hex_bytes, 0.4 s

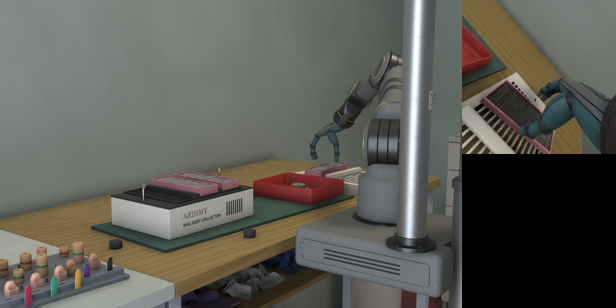R 281 307 1888, 0 100 0, -78 0 63, 62, tips 13 2 104, 18 76 105, 3 76 105. Base. Camera 385, 0 15 99, 100 1 0

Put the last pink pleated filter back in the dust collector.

8087E08837FF8017E438B800800800800800800800800800800800800
